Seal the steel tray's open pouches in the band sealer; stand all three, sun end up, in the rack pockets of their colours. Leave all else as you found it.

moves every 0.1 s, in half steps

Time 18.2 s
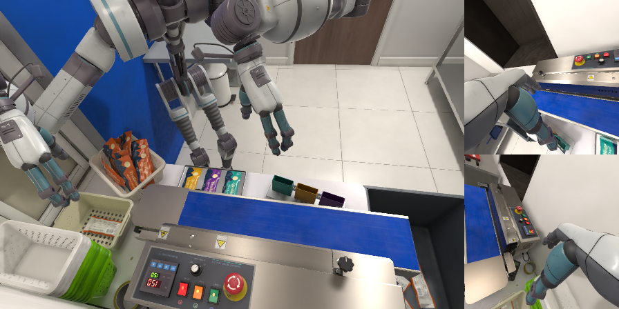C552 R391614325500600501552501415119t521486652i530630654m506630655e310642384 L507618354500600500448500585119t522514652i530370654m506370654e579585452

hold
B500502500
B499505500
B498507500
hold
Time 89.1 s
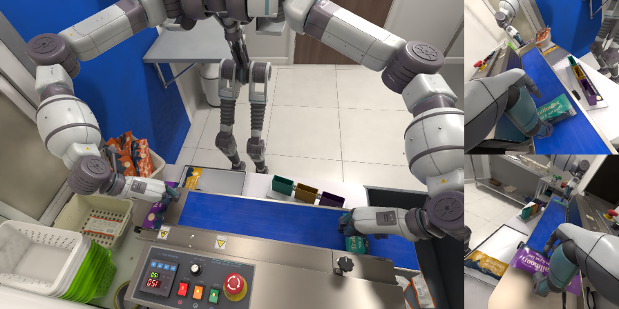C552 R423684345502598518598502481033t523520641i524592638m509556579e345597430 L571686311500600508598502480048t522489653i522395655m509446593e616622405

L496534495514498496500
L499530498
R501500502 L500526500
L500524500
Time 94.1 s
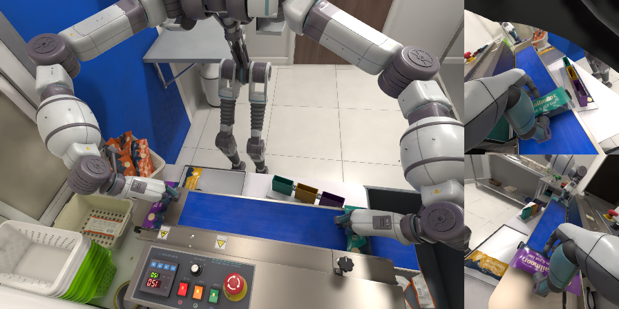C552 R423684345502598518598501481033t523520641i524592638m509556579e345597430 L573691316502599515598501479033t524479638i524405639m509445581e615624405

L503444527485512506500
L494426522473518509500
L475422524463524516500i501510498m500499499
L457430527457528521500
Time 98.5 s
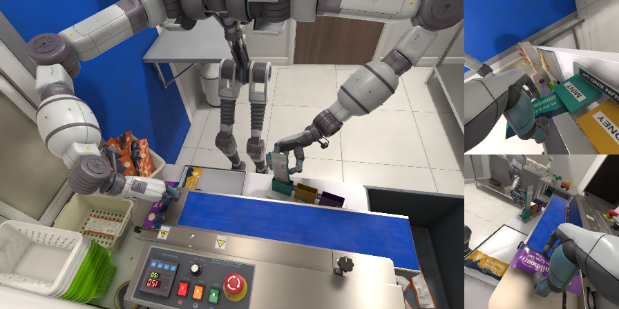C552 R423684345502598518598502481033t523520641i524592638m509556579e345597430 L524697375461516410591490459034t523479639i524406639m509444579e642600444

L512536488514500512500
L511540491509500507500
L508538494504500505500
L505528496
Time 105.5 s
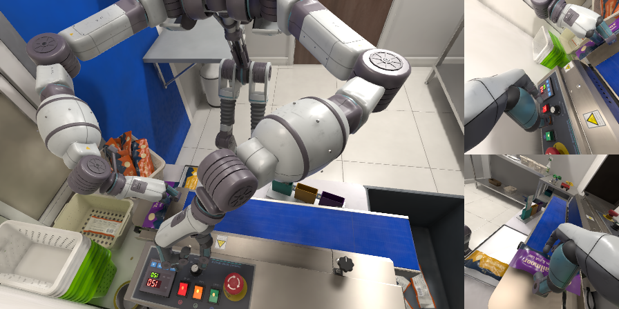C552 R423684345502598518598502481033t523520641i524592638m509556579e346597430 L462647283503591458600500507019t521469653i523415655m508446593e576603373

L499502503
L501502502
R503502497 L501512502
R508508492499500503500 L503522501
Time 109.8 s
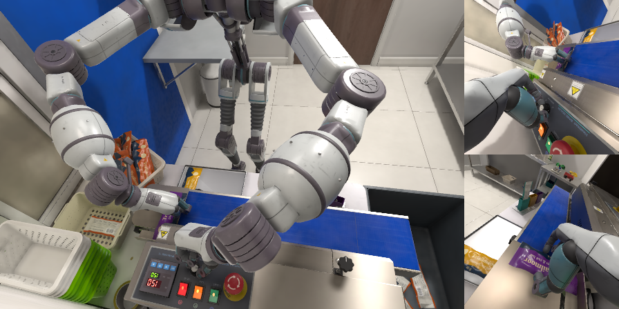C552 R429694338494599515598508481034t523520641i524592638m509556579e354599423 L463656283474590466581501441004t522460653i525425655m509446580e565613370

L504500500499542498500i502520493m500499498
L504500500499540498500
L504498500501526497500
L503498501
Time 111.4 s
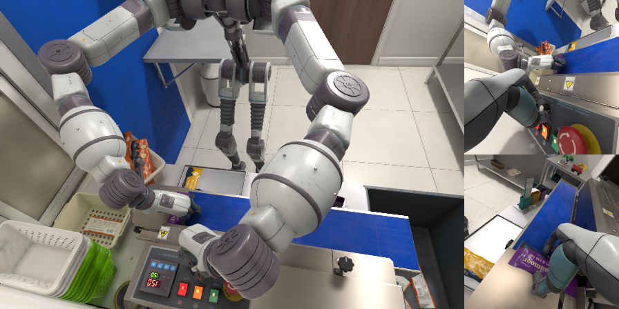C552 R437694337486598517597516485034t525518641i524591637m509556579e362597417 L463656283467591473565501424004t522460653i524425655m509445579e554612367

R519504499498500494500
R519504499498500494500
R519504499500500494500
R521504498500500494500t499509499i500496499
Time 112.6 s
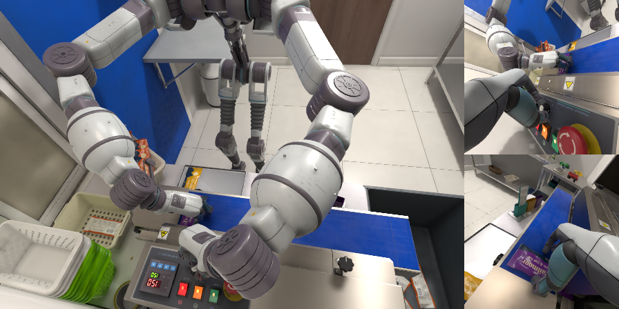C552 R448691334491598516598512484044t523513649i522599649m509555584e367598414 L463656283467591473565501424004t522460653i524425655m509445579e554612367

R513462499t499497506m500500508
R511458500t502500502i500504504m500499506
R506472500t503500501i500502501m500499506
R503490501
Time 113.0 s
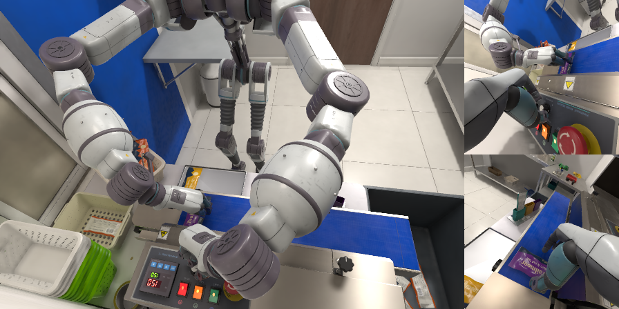C552 R450684334491598515598512484048t524511654i521605655m509554592e367593413 L463656283467591473565501424004t522460653i524425655m509445579e554612367

Rt499499500
Rt497500500
hold
R498498501
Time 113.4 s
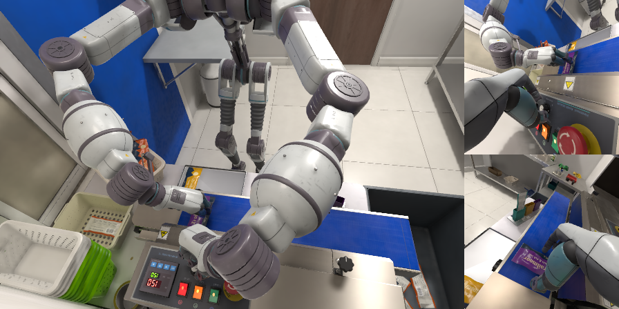C552 R450684334491598516598512484048t522511654i521605655m509554593e367593413 L463656283467591473565501424004t522460653i524425655m509445579e554612367

R491490504
R481478510
R464460517
R448448522
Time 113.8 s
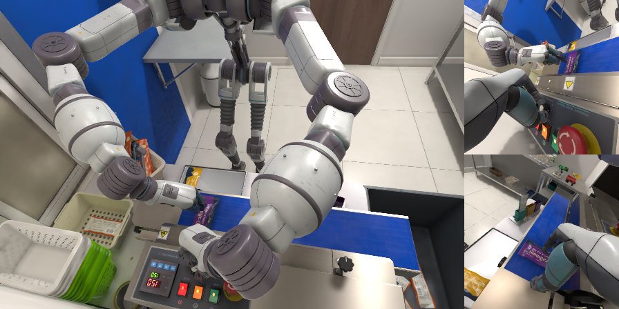C552 R444678336491598515598512484048t521511654i521605655m509554593e363591416 L463656283467591473565501424004t522460653i524425655m509445579e554612367

R439438526
R436432527
R433430526
R435428521 Lt500481494i504520493m500499500
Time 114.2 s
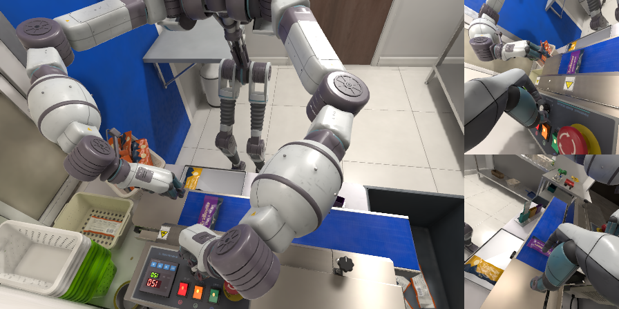C552 R430664341491598515598511484048t521511654i521605655m509554593e352583425 L463656283467591473565501424004t522460653i524425655m509445579e554612367

R439426515e468460533
R442420507
R445418499
R446416497
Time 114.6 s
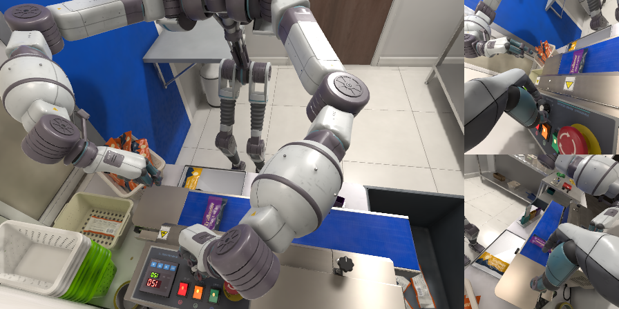C552 R418647342491598515598511484048t521511654i521605655m509554593e346575432 L463656283467591473565501424005t522460653i525425655m509444579e554612367

R449422498
R455432497
R469450498
R482468499
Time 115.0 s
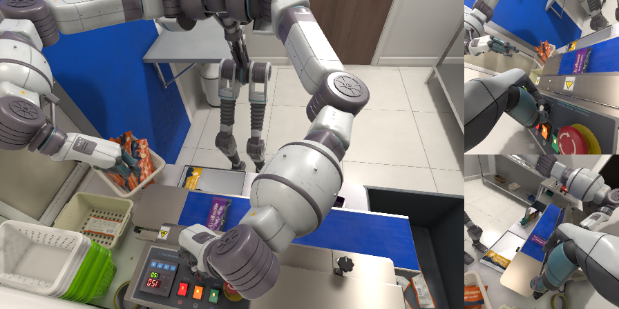C552 R409635341491598515598511484048t521511654i521605655m509554593e344570435 L463656283467591473565501424005t522460653i525425655m509444579e554612367

R491484499
hold
hold
hold
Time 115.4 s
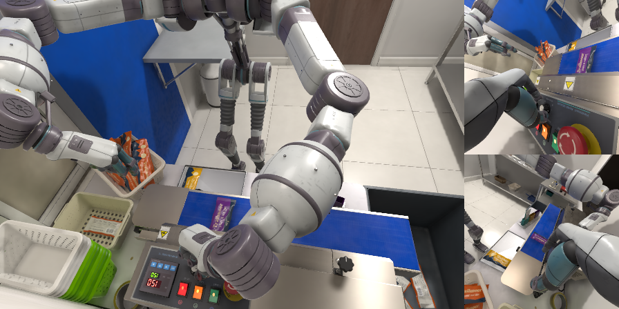C552 R408633341491598516598512484048t521511654i521605655m509554593e344569435 L463656283467591473565501424005t522460653i525425655m509444579e554612367

hold
hold
hold
hold
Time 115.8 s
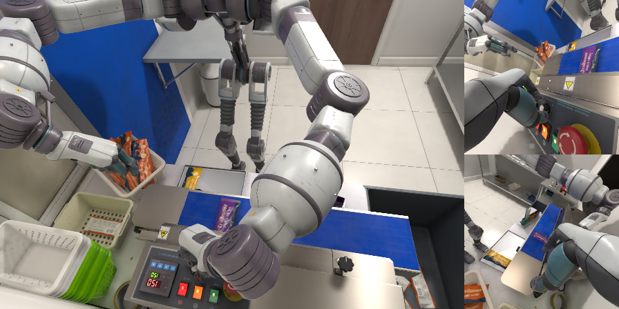C552 R408633341491598516598512484048t521511654i521605655m509554593e344569435 L463656283467591473565501424005t522460653i525425655m509444579e554612367

hold
hold
hold
hold
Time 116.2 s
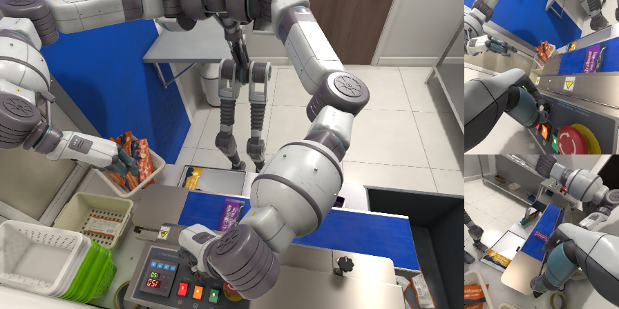C552 R409633341491598516598512484048t521511654i521605655m509554593e344569435 L463656283467591473565501424005t522460653i525425655m509444579e554612367

hold
Lt502481494
hold
hold
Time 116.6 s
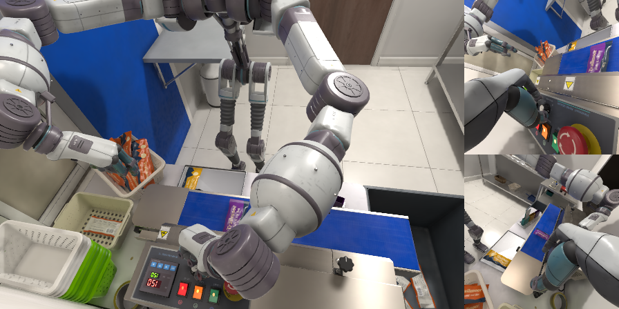C552 R409634341491598516598512484048t521511654i521605655m509554593e344569435 L463656283467591473565501424005t522460653i525425655m509444579e554612367

hold
hold
hold
hold
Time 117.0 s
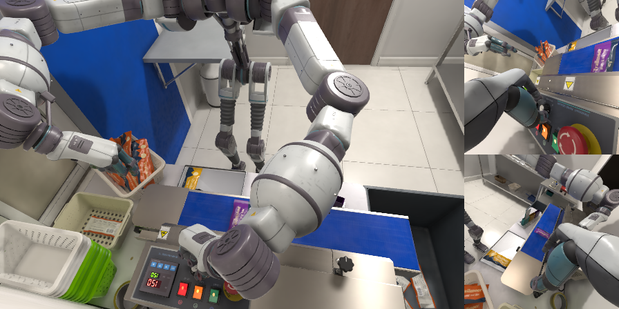C552 R409634341491598516598512484048t521511654i521605655m509554593e344569435 L463656283467591473565501424005t522460653i525425655m509444579e554612367

hold
hold
hold
hold
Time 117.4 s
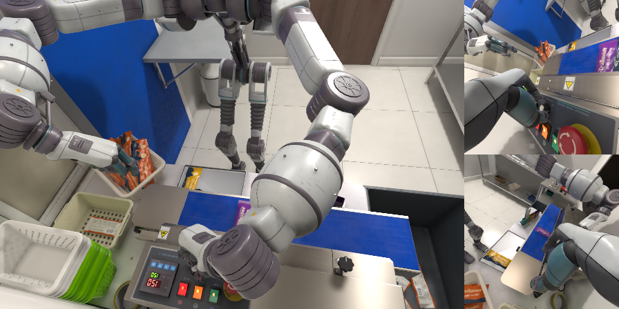C552 R409634341491598516598512484048t521511654i521605655m509554593e344569435 L463656283467591473565501424005t522460653i525425655m509444579e554612367

hold
hold
hold
hold
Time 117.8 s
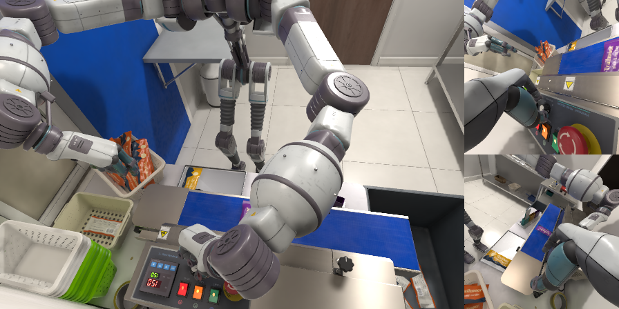C552 R409634341491598516598512484048t521511654i521605655m509554593e344569435 L463656283467591473565501424005t522460653i525425655m509444579e554612367

hold
hold
hold
hold
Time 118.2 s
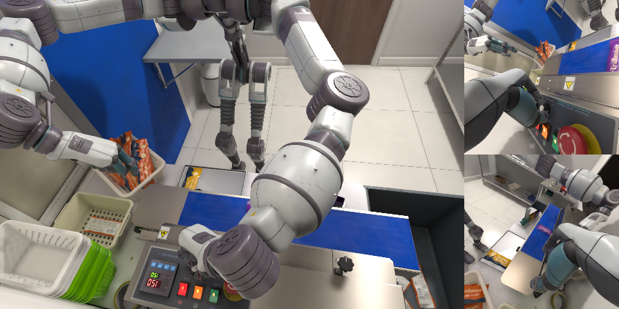C552 R409634341491598516598512484048t521511654i521605655m509554593e344569435 L463656283467591473565501424005t522460653i525425655m509444579e554612367

hold
hold
hold
hold
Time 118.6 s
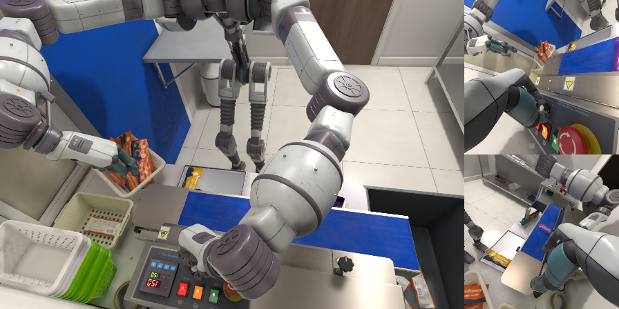C552 R409634341491598516598512484048t521511654i521605655m509554593e344569435 L463656283467591473565501424005t522460653i525425655m509444579e554612367

hold
hold
hold
hold
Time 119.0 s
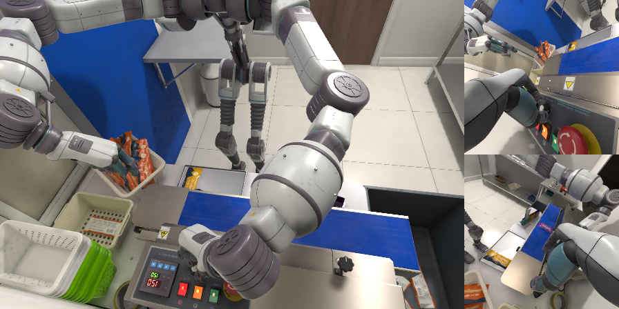C552 R409634341491598516598512484048t521511654i521605655m509554593e344569435 L463656283467591473565501424005t522460653i525425655m509444579e554612367

hold
hold
Lt503481494i502520493
hold
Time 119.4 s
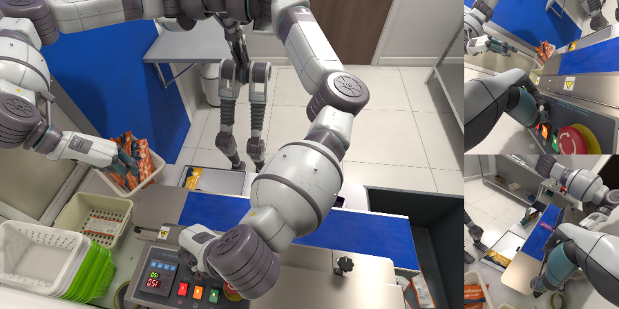C552 R409634341491598516598512484048t521511654i521605655m509554593e344569435 L463656283467591473565501424005t522460653i524425655m509444579e554612367

hold
hold
hold
hold
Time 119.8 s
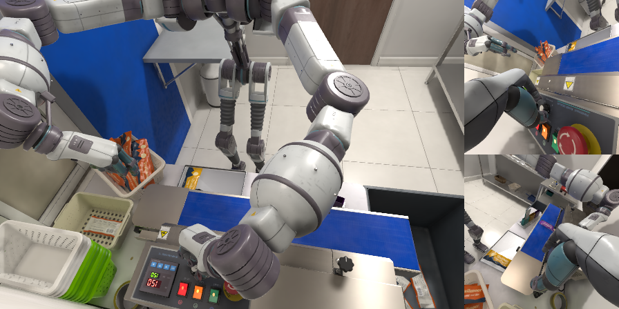C552 R409633341491598516598512484048t521511654i521605655m509554593e344569435 L463656283467591473564501424005t522460653i524425655m509444579e554612367

hold
hold
hold
hold
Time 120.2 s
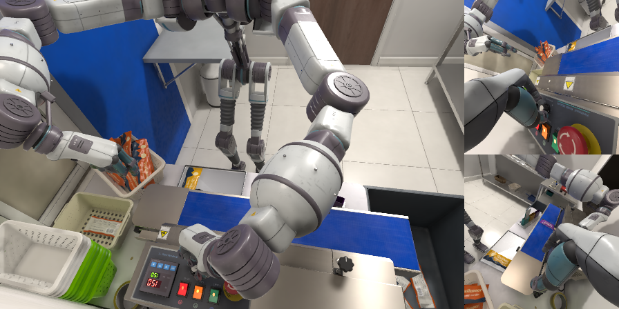C552 R409633341491598516598512484048t521511654i521605655m509554593e344569435 L463656283467591473564501424005t522460653i524425655m509444579e554612367

hold
hold
hold
hold
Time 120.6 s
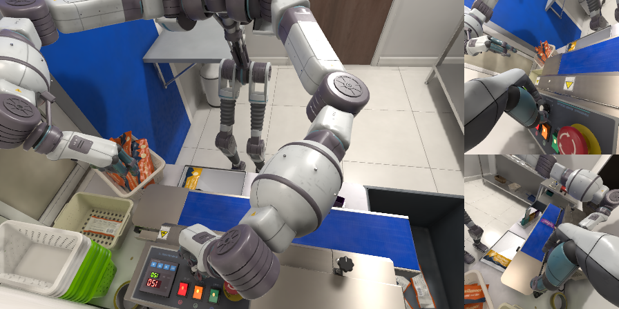C552 R409634341491598516598512484048t521511654i521605655m509554593e344569435 L463656283467591473564501424005t522460653i524425655m509444579e554612367

hold
hold
hold
hold
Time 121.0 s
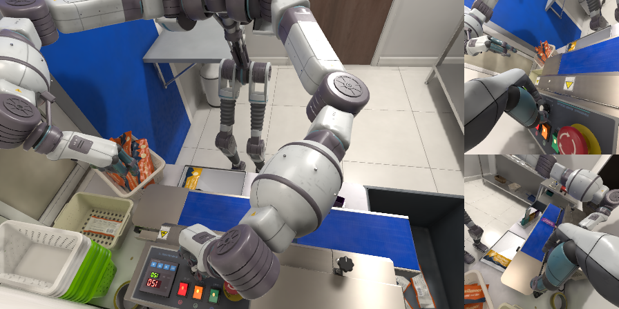C552 R409634341491598516598512484048t521511654i521605655m509554593e344569435 L463656283467591473564501424005t522460653i524425655m509444579e554612367

hold
hold
hold
hold
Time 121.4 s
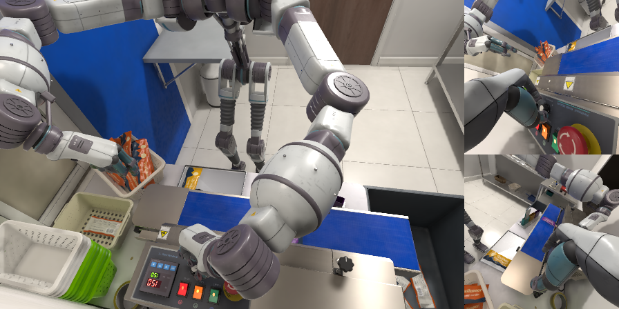C552 R409634341491598516598512484048t521511654i521605655m509554593e344569435 L463656283467591473564501424005t522460653i524425655m509444579e554612367

hold
hold
hold
hold
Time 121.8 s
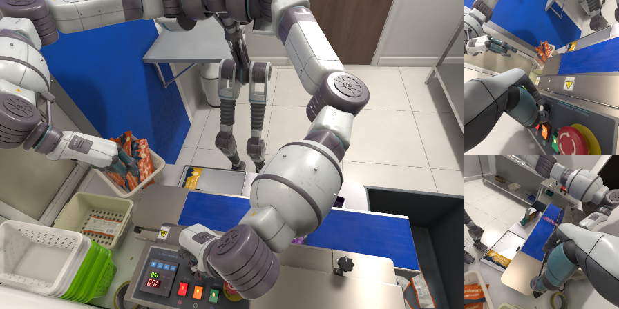C552 R409634341491598516598512484048t521511654i521605655m509554593e344569435 L463656283467591473564501424005t522460653i524425655m509444579e554612367

hold
hold
hold
hold
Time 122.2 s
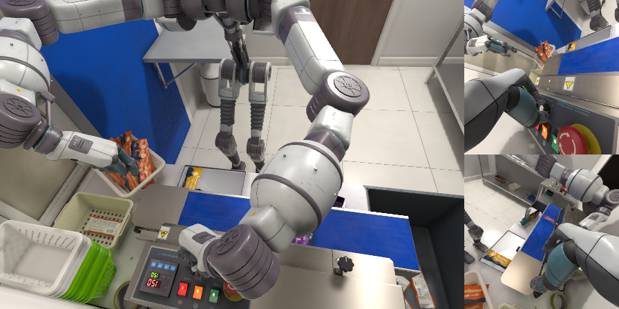C552 R409634341491598516598512484048t521511654i521605655m509554593e344569435 L463656283467591473564501424005t522460653i524425655m509444579e554612367

hold
hold
hold
hold
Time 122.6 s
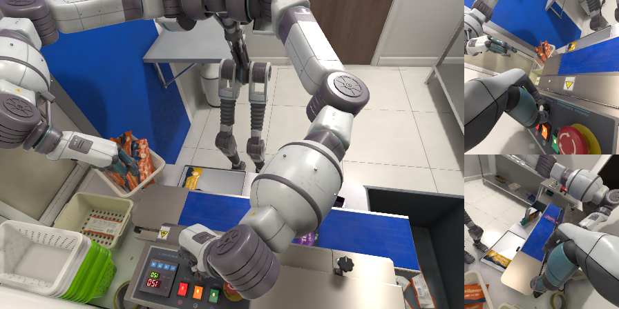C552 R409634341491598516598512484048t521511654i521605655m509554593e344569435 L463656283467591473564501424005t522460653i524425655m509444579e554612367

hold
hold
hold
hold
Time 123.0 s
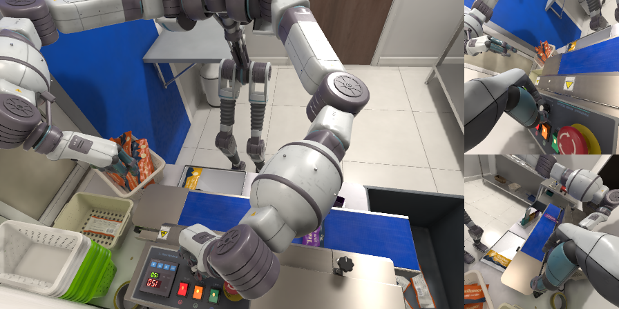C552 R409634341491598516598512484048t521511654i521605655m509554593e344569435 L463656283467591473564501424005t522460653i524425655m509444579e554612367

hold
hold
hold
hold
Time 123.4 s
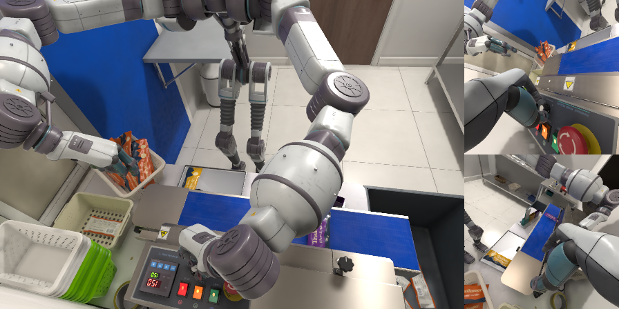C552 R409634341491598516598512484048t521511654i521605655m509554593e344569435 L463656283467591473564501424005t522460653i524425655m509444579e554612367

hold
hold
hold
hold
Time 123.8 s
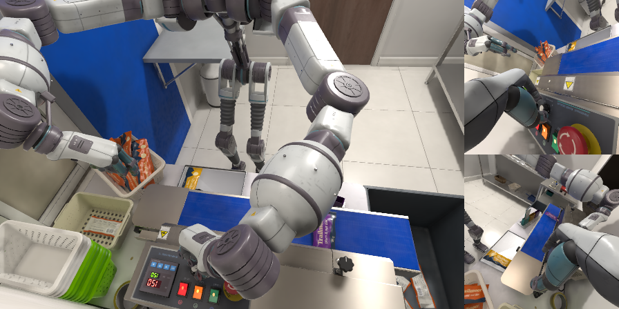C552 R409634341491598516598512484048t521511654i521605655m509554593e344569435 L463656283467591473564501424005t522460653i524425655m509444579e554612367

hold
hold
hold
hold
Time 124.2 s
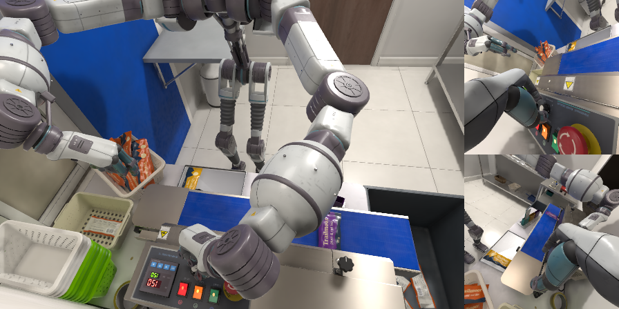C552 R409634341491598516598512484048t521511654i521605655m509554593e344569435 L463656283467591473564501424005t522460653i524425655m509444579e554612367

hold
hold
hold
hold
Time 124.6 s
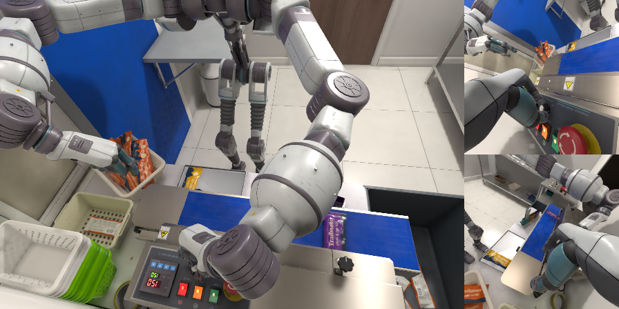C552 R409634341491598516598512484048t521511654i521605655m509554593e344569435 L463656283467591473564501424005t522460653i524425655m509444579e554612367

hold
hold
hold
hold
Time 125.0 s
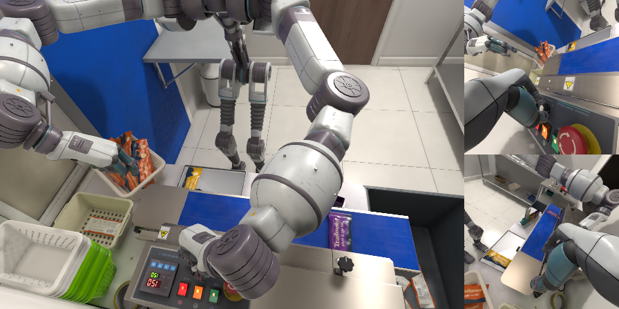C552 R409634341491598516598512484048t521511654i521605655m509554593e344569435 L463656283467591473564501424005t522460653i524425655m509444579e554612367

hold
hold
hold
hold
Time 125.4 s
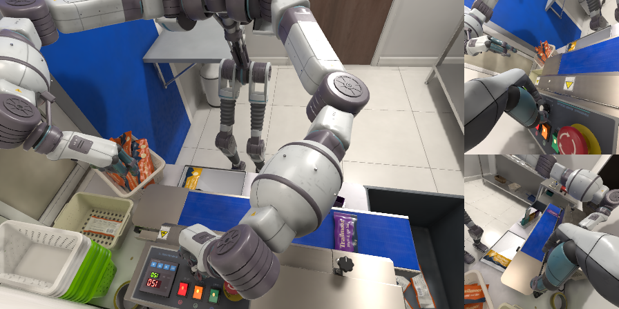C552 R409634341491598516598512484048t521511654i521605655m509554593e344569435 L463656283467591473564501424005t522460653i524425655m509444579e554612367

hold
hold
hold
hold
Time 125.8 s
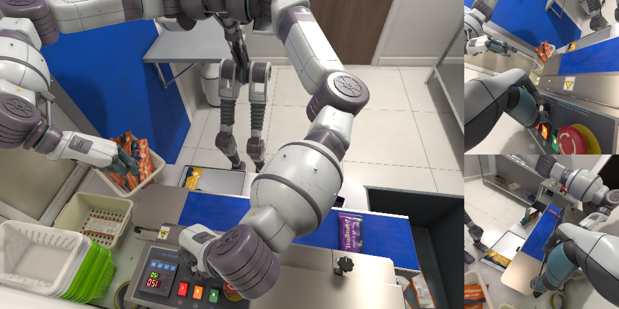C552 R409634341491598516598512484048t521511654i521605655m509554593e344569435 L463656283467591473564501424005t522460653i524425655m509444579e554612367

hold
hold
hold
hold
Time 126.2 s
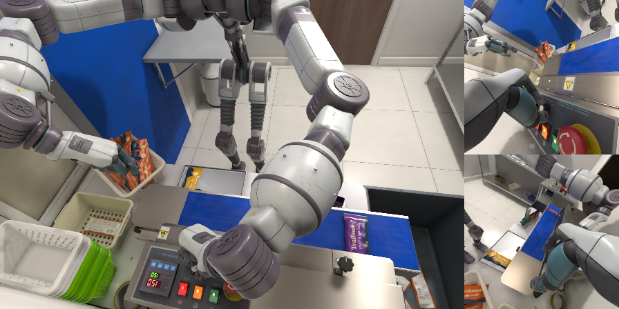C552 R409634341491598516598512484048t521511654i521605655m509554593e344569435 L463656283467591473564501424005t522460653i524425655m509444579e554612367

L503500501499494498500
L501500502499474498500
L500500504499454498500
L500500504500442500500e577498522
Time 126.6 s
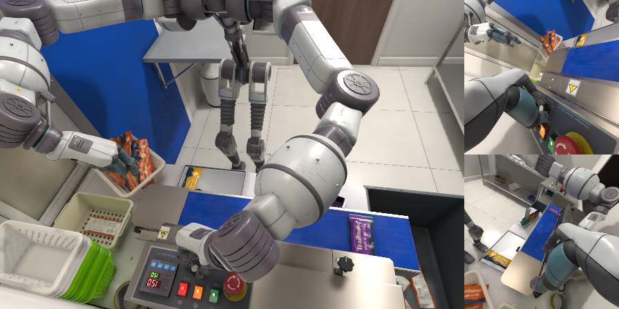C552 R409633341491598516598512484048t521511654i521605655m509554593e344569435 L463657284475591467580500439005t521460653i524425655m509444579e561613369

L499498503498440501500
L498498501498440501500
L498500501499440503500
R500500500 L498500501499440503500
